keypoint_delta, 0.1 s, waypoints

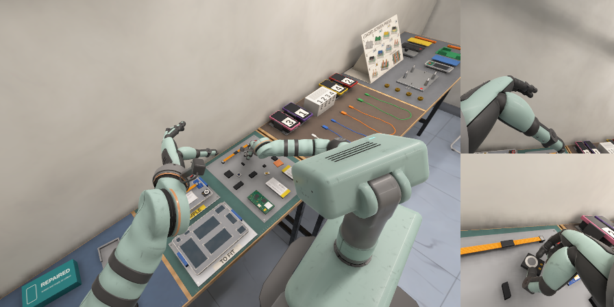R 18 916 837, -40 91 7, 17 0 99, 12, tips 14 22 91, 14 56 92, 5 38 53. L -100 378 399, 54 37 75, 73 24 -64, 81, tips 13 10 103, 18 -89 104, 3 -89 105. Base. Camera 942, -5 73 68, 100 7 0

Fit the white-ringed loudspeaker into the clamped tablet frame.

R497484490509501482492501458t500504498i501494497m500500501 L500500501500501500500500500 B500500500
